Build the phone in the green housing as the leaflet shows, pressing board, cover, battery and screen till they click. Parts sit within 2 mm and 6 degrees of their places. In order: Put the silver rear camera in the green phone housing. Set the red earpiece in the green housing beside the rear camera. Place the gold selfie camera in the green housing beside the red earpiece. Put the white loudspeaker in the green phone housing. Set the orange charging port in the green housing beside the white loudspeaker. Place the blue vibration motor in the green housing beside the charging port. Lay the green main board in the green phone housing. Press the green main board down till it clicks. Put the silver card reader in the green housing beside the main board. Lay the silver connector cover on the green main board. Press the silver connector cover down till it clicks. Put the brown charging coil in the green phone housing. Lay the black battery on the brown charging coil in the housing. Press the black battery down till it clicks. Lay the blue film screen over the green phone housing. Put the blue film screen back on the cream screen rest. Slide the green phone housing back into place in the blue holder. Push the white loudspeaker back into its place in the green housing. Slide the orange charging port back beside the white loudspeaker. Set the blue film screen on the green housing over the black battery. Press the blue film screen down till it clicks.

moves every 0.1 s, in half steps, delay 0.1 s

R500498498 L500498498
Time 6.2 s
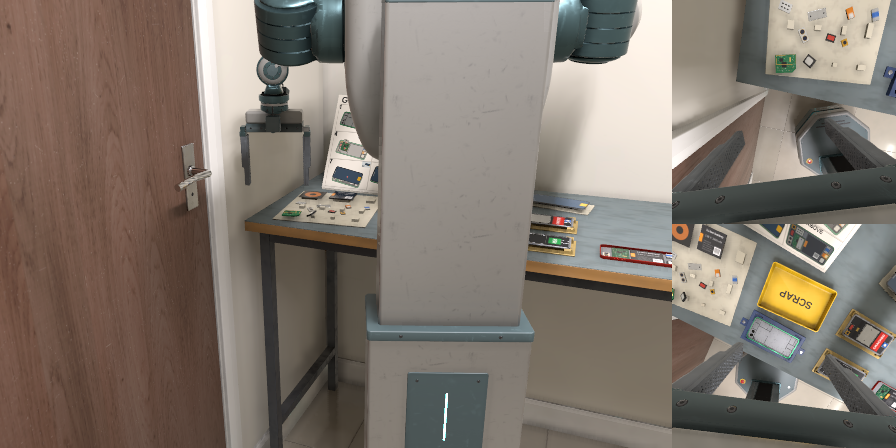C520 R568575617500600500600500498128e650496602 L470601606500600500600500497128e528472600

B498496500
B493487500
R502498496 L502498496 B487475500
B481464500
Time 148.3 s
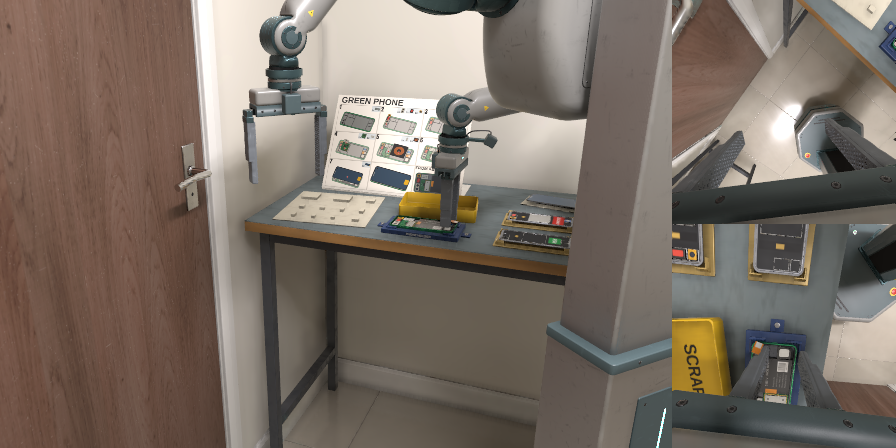C520 R573625599500600500460500408046e655538610 L481581547500600500591500542128e536452567

R498514494
hold
R500504496
R500502494
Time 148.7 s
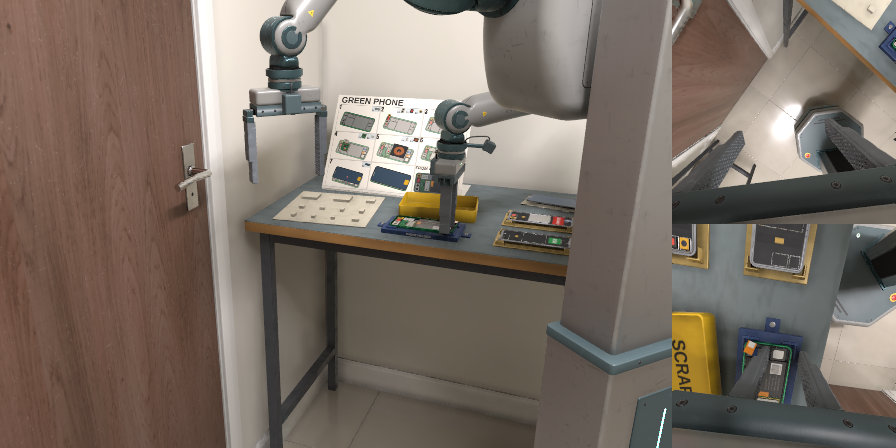C520 R572627598500600500463500407046e653539609 L482581547500600500591500542128e536452567

R497500492
R497500490
R497498490
R497498490
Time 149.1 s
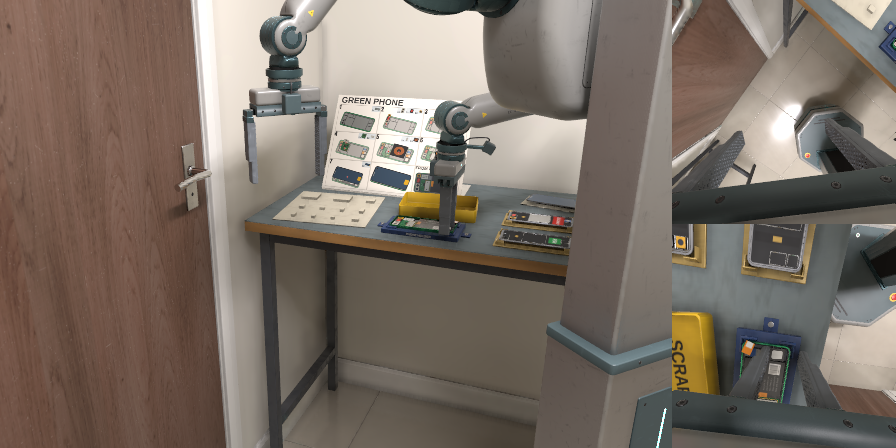C520 R572628597500600500463500407046e653540609 L482581547500600500591500542128e536452567

hold
hold
R500494498
R500488500500500500496
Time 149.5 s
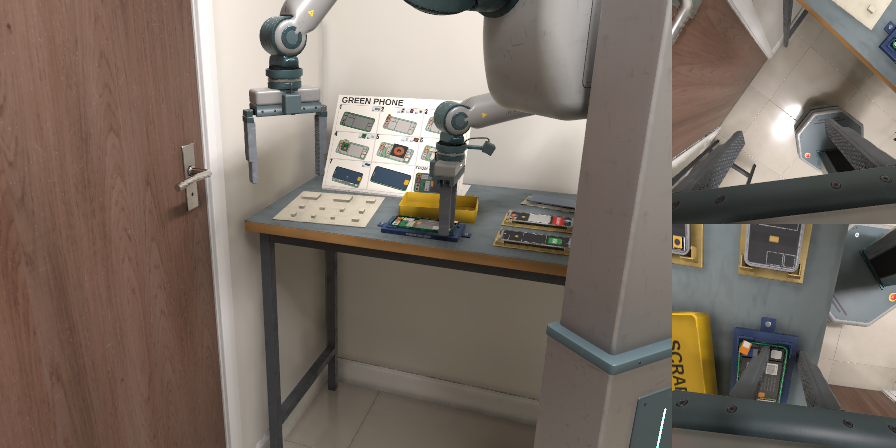C520 R571628596500600500463500407046e653540609 L482581547500600500591500542128e536452567

R504476506500506500500
R509470515500512500489
R520474537500526500500
R532484556500538500491e532482506
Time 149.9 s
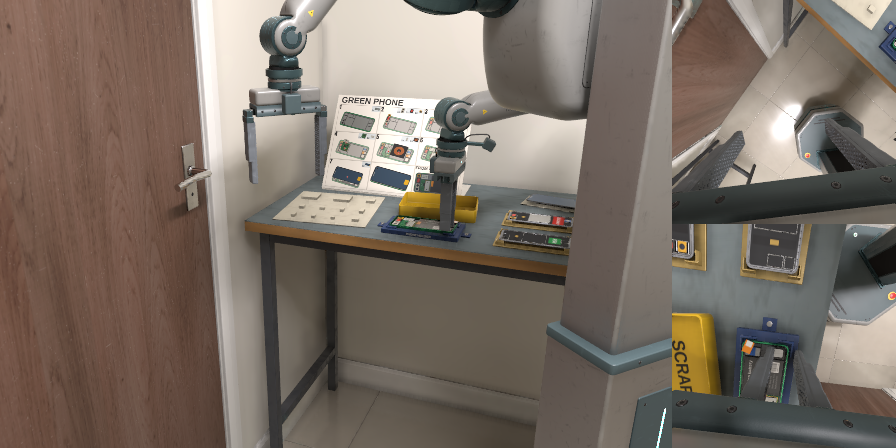C520 R572625597500600500461500408031e654539609 L482581547500600500591500542128e536452567

R536492566500542500500
R534496562500542500500
R525498542502530500500
hold
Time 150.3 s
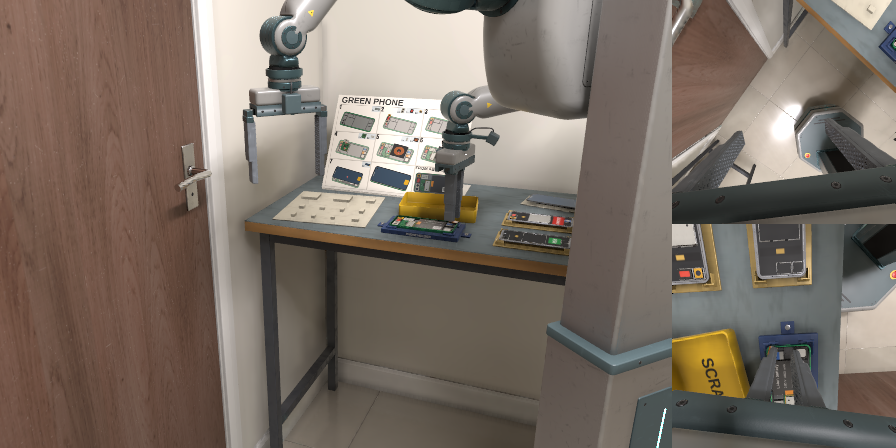C520 R577623607500600500442500418022e659536610 L482581547500600500591500542128e536452567

R505498508
hold
R500498498500500500500
hold
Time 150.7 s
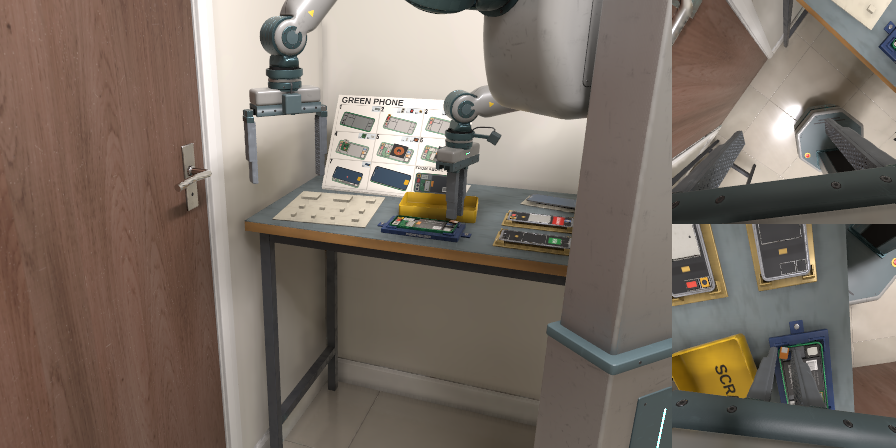C520 R579624610500600500436500423022e661536610 L482581547500600500591500542128e536452567

R500504498
R500514498
R498520498
R500520498
